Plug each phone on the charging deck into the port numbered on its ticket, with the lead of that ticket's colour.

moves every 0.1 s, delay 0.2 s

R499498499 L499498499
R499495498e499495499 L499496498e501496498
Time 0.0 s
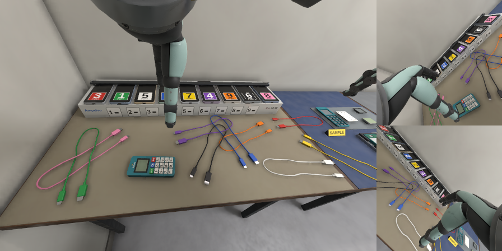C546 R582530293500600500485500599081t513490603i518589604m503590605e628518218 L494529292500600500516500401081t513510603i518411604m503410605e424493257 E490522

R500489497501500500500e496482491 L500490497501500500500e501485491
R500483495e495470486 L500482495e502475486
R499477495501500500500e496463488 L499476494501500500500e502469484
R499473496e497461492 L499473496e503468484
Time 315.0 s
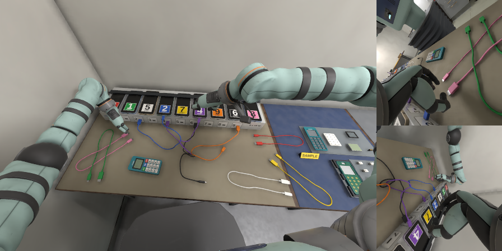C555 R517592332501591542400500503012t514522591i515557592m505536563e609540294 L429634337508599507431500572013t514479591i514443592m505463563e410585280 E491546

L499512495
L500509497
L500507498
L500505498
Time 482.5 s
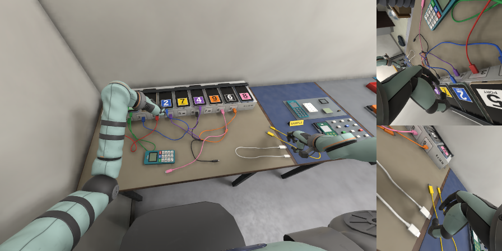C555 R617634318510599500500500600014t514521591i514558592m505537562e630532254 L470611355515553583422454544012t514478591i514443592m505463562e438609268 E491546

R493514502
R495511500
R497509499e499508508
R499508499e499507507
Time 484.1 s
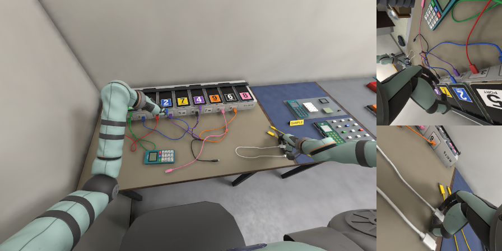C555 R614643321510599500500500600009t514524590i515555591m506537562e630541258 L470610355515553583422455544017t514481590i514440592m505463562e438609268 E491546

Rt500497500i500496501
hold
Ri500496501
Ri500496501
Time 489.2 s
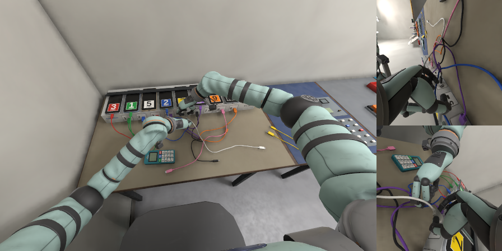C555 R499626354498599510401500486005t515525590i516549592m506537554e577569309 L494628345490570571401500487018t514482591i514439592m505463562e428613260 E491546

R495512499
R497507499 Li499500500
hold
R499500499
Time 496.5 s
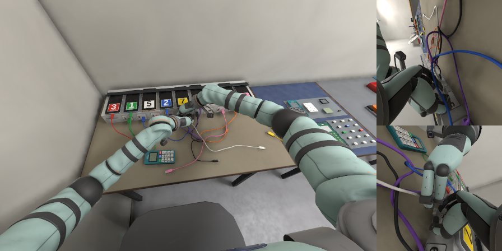C555 R498636360491597521401493489006t515525591i516549592m506538553e575578306 L497631351490566575401500487018t514482591i514439592m505463562e427609266 E491546

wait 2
R501500499
R501501500
R500500501
R499500501
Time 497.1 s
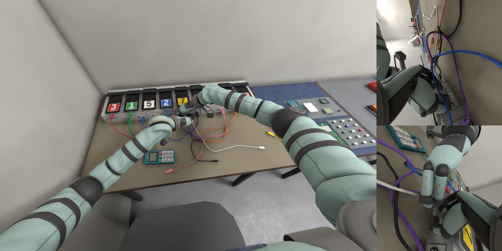C555 R498636360490597521401493489006t515525591i516549592m506538553e575578306 L497631351490566575401500487018t514482591i514439592m505463562e427609266 E491546

hold
R500499500501499500500
R500499501501493500500
R500499500500489500500
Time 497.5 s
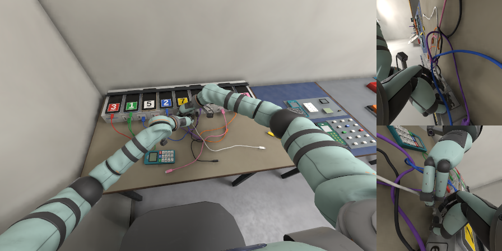C555 R498637361490597521401493489006t515525591i516549592m506538553e574578306 L497631351490566575401500487018t514482591i514439592m505463562e427609266 E491546

R500498500500505499500
R500499501500521499500e512491501
R500499500500507500500
R500499500500487501500
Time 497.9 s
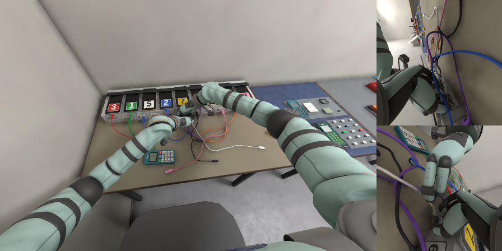C555 R498637362490597521401493486006t515525590i516549592m506538553e573579306 L497631351490566575401500487018t514482591i514439592m505463562e427609266 E491546

R500500501500490501500
R499500501500502500500
R500501500500505500500
hold
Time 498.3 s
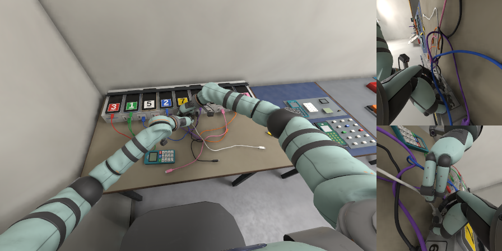C555 R498637362489597521401492485006t515525590i516549592m506538553e572579307 L497631351490566575401500487018t514482591i514439592m505463562e427609266 E491546

R500500501
hold
hold
Rt500508497i501490494 L502503504t500497500i500503500
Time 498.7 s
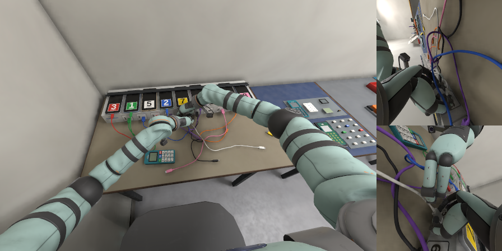C555 R498638362490597521401492489006t515525590i516549592m506538553e573579307 L497631351490566575401500487018t514482591i514439592m505463562e427609266 E491546

Rt500511496i501487492 L504508509t501492500i501508500
L505510511t501488500i502512500
Rt500511495 L505510511i501506500
L503509509i501505500
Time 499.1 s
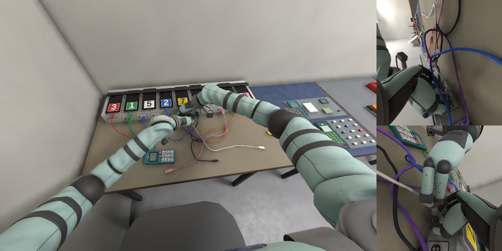C555 R498638363490597521401492489006t515525590i517549592m506538553e573579307 L498633353490566575401500487015t514480591i514442592m505463562e429609268 E491546

Ri499488492 L500508506t499505499i500502499
Rt501512495 L499504503t500502498i501506497m500500498
Lt500502500i500502500m499500500
L500499499m500500501
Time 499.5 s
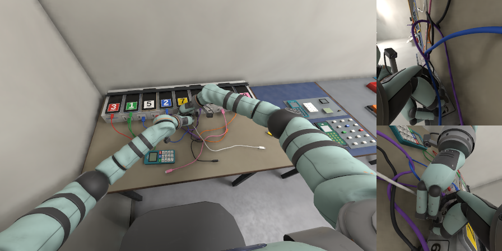C555 R498638363490597521401492489006t515525591i519549592m506538553e573579306 L500638358490566575401500487002t515471591i515450592m505463562e431607270 E491546

Lt500497501m500500501
Lt500499500i500501500
Lt501494497i501506497m500500498
L500498500t500499500i500501500m500499500
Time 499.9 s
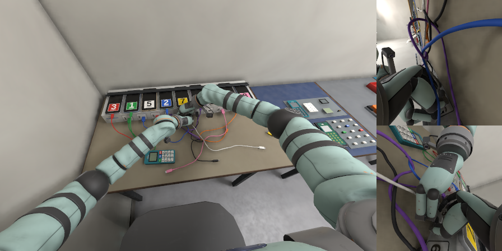C555 R498638363490597521401492489006t515525591i517549592m506538553e573579307 L500639358490566575401500487003t515473591i516452592m505464562e432607270 E491546

Lt500498501i500498501m500500501
L499499503m500500501
L498499505
L497498507t499500500
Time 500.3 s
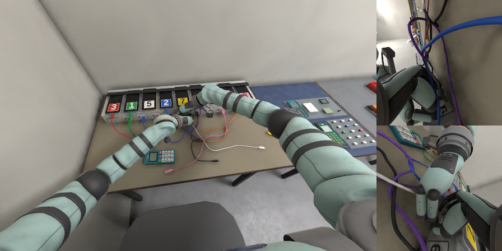C555 R498638363490597521401492489006t516525591i517549592m506538553e573579306 L500639358490566575401500487000t515470590i516453591m505463562e432607270 E491546

L497499509501499501500
R500499501 L496499510
R500499501 L495499511t496502502
R500499500 Lt497502501
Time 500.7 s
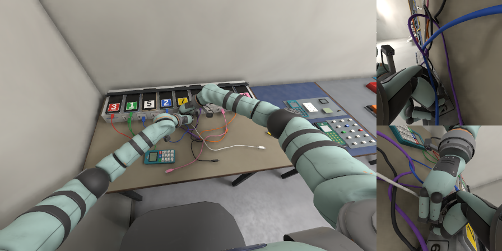C555 R498638363490597521401492489006t514525591i517549592m506538553e572579307 L499638360490566575401500486000t517468589i516452591m505463562e432606272 E491546

R500499500 L496499508t498497500i500503500m500500499
Lt498493497i500507497m500500497
Lt499490496i501510496
L497499505m500500497
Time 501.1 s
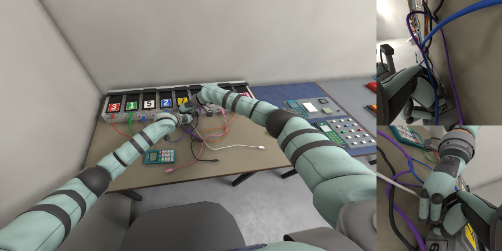C555 R498638364490597521401492489005t514525591i517549592m506538553e571579308 L499638361489565575401500486000t517468589i516452590m505463562e432606273 E491546

L498498503t499491496m500500497
hold
hold
L498499502t499493497i501507498m500500498
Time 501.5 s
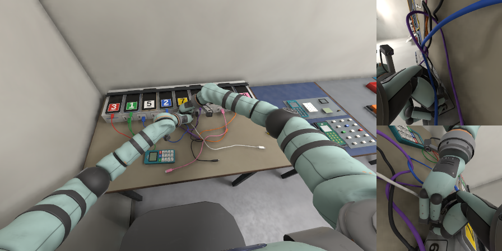C555 R498638364490597521401492489005t515525591i517549592m506538553e571579307 L499638361489565575401500486000t517467589i516454589m505463559e432606272 E491546

L499499501t498498499i500502499m500500499
L499499500t498507501i499493501m500501503
L500498500t497513502i498486502m500500505
R500498498 L500495497t497514503i498485502m500500503
L500492492t497515503i498487502m500499503
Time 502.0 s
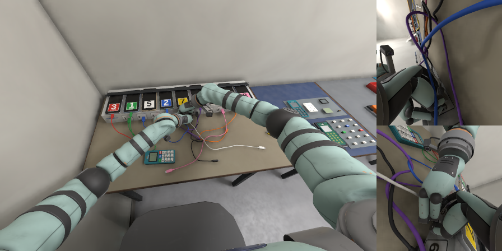C555 R498638364490597521401492489006t515525591i517549592m506538553e572579307 L499639360489565575401500486000t516468589i516453590m505464557e432606272 E491546

L498487485499501500500t498508500i499495500m500500502
L496484480t500502499i500499500
L495486482i500502500
L496489486
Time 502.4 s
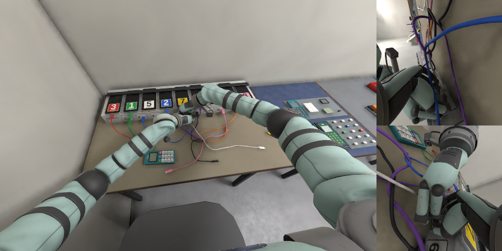C555 R498638363490597521401492489006t515525591i517549592m506538553e572579306 L499636357489566575401499486021t513484592i514438592m505463561e430607269 E491546

L498493492t500499500i500501500
Rt503512494
L500498498t500499500
hold
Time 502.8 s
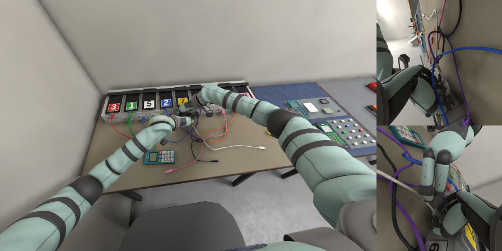C555 R498638363490597521401492489006t515525591i517549592m506538553e572579306 L497631351490566574401499487019t514483590i514439592m505464562e427609266 E491546

Rt502509496i500490494 Lt500498500i500503500
Rt501503499i500496498 L500496499t500499500i500502499
Rt500499500i501500500 L501493498t501495499i501506498m500500499
Ri501501500 L502488498t500497500i500502500m500500501
Rt500498500i501502500 L502484497t501497499i501504499m500500499
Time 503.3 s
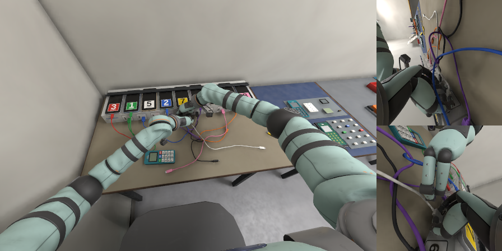C555 R498638363490597521401492489006t515525591i515549592m506538553e572579306 L497631351490566574401499487016t514481590i514441591m505464562e427609266 E491546

Rt500497500i500503500 L502481497t500501501i500500501m500500501
R500498499t499494499i500507499m500500501 L502478495t500499500i500503500m500499500
R500495499t499496499i498507499m500499505 L501477489t501494498i501507498m500500498
R500492498t500499499 L499479481t500499500i500499500m500500501
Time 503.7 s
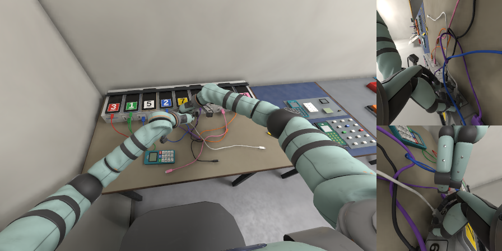C555 R498638363490597521401492489010t515522591i517552592m506538553e572579306 L498624350490566574401499487012t514478590i515444591m505464562e427608268 E491546

R500485494i498502500m500500505 L497480470m500500501e496509487
R501478490t500502500m500500505 L496481462t500503501
R502470484m500500505 L495483461
R502466479e521478501 L495486464
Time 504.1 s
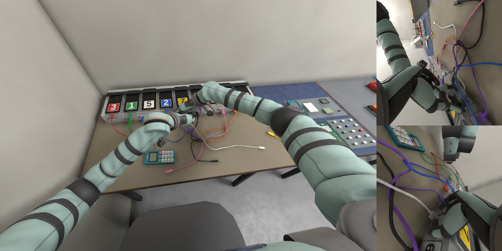C555 R498634362490597521401493489015t514520590i515558591m506537558e574577306 L498615340490566574401500487010t514476590i515445591m505463562e426610265 E491546

R503466476 L496491473
R503468477 L498494483
R502477482 L499496491
R501485488
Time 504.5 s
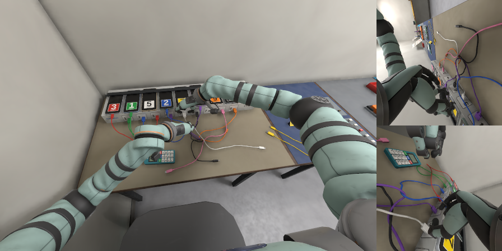C555 R500620353490597522401493490014t514521590i514558592m506537562e584568307 L496610327490566575401500487012t515478590i515444591m505463563e424614259 E491546

R501491494
hold
hold
hold
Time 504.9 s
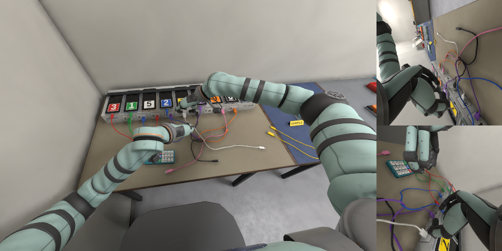C555 R500615349490597521401493489014t514521590i514558592m506537562e588563306 L496610326490566574401499487012t515478590i515444591m505463563e423614258 E491546

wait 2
Le510507493
Le519512486
Le517510488
hold
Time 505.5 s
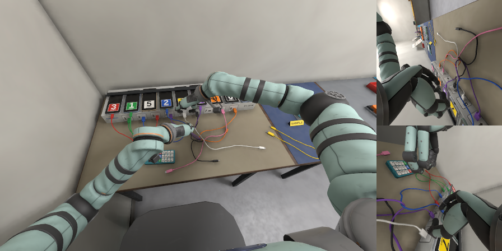C555 R500615349490597521401492489014t514521590i514558592m506537562e588563306 L496610326490566574401499487012t515478590i515444591m505463563e425615256 E491546

L500499499
hold
hold
R506499496500504500500
R514499493500508500500
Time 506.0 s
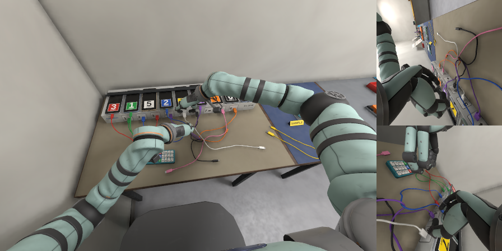C555 R500615349490597521401492489014t514521590i514558592m506537562e588563306 L496610326490566574401499487012t515478590i515444591m505463563e430618253 E491546

R526499490499514499500
R537500487499521499500
R546501483498526499500
R552501481497529499500
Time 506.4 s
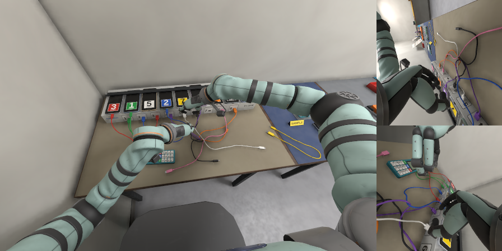C555 R507615347493597521400493502014t514521590i514558592m506537562e595561303 L496610326490566574401499487012t515478590i515444591m505463563e430618253 E491546

R554501481497531499500
R554501481497531499500
R554501481498531500500
R555501481498532500500
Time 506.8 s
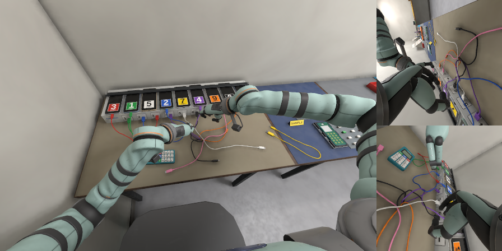C555 R529616339503598519410495543014t514521590i514558592m506537562e612555291 L496610326490566574401499487012t515478590i515444591m505463563e429618253 E491546

R555501482497532500500
R555501482497531500500
R555501481497532501500
R555501481498532501500
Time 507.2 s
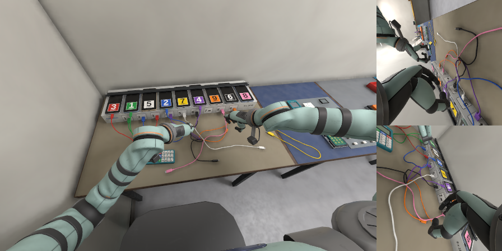C555 R553617331510599512440496580014t514521590i514558592m506537562e624549274 L496610326490566574401499487012t515478590i515444591m505463563e429618254 E491546

R555502482498531501500
R552503483498529501500
R544506486498525501500
R534511489499520500500
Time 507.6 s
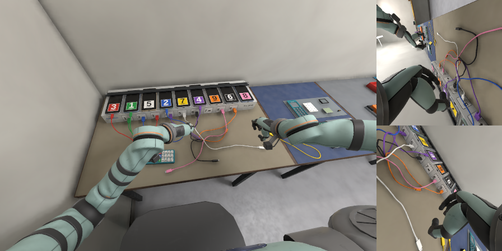C555 R577618322511599504483498598014t514521590i514558592m506537562e629537260 L496610326490566574401499487012t515478590i515444591m505463563e429618254 E491546

R522517492499512500500
R511521496499506500500
R504521498
R500518499
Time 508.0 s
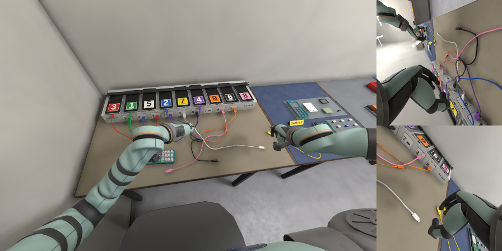C555 R592623317510599499512500599014t514521590i514558592m506537562e629533256 L496610326490566574401499487012t515478590i515444591m505463563e429618254 E491546

R499512499
R499507498
R499503498
hold
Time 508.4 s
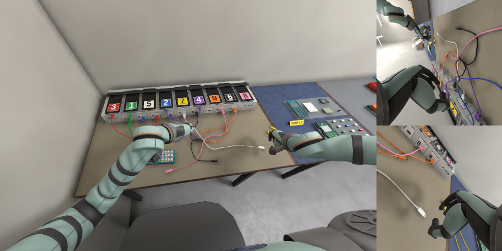C555 R593632317510599498514500599014t514521590i514558592m506537562e630540258 L496610326490566574401499487012t515478590i515444591m505463563e429618254 E491546

hold
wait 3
R499498500
hold
hold
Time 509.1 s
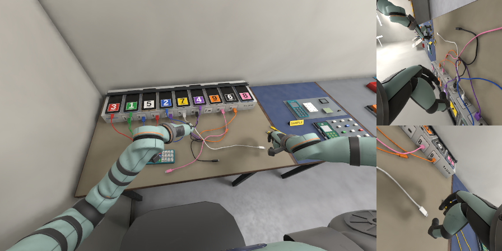C555 R593633317510599498514500599014t514521590i514558592m506537562e630541259 L496610326489566574401499487012t515478590i515444591m505463563e429618254 E491546

hold
R497502500t500501500i500498500
R494506501t501505499i501494498m500500498
R492511503t500502499i500498499m500499500
R490514504501499500500t500500501i500501500e498518510
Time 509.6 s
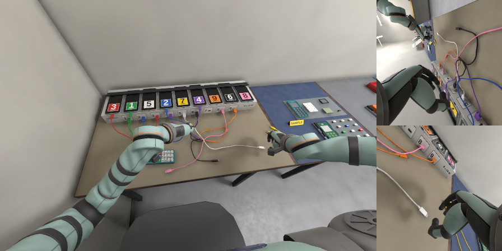C555 R593633317510599498514500599014t514521590i514558592m506537562e630542259 L496610326490566574401499487012t515478590i515444591m505463563e429618254 E491546

R492513503t500498501m500500501
R494511501500499500500
R497510499
R499508499
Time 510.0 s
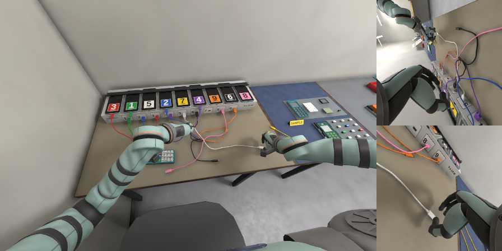C555 R590640319510599499513500599011t514523590i515556591m506536562e629549262 L496610326489566574401499487012t515478590i515444591m505463563e429618254 E491546

R500505499
R499503499
R499502499
Ri500500501
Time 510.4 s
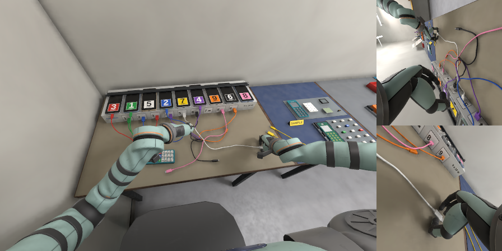C555 R589644319510599499512500599012t514522590i515557591m506537562e629553263 L496610326490566574401499487012t515478590i515444591m505463563e429618254 E491546

hold
Ri500500502
Rt500503501i500498502
Rt500505500i500496501
hold
Ri500496501
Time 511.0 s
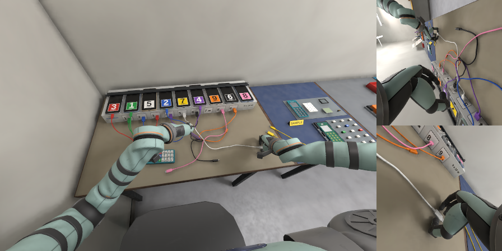C555 R589644320510599499512500599012t514522590i514557591m506537562e629553264 L496610326490566574401499487012t515478590i515444591m505463563e429618254 E491546

Ri500496501
hold
Rt500501500i500496501
Rt500502500
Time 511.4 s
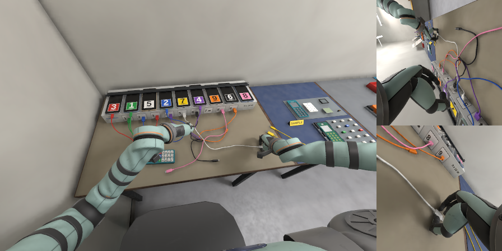C555 R589644320510599499512499599007t514526590i515555591m506537562e629553263 L496610326490566574401499487012t515478590i515444591m505463563e429618254 E491546

Ri500496501
Rt500502500i500496500
Ri500500501
Rt500502500
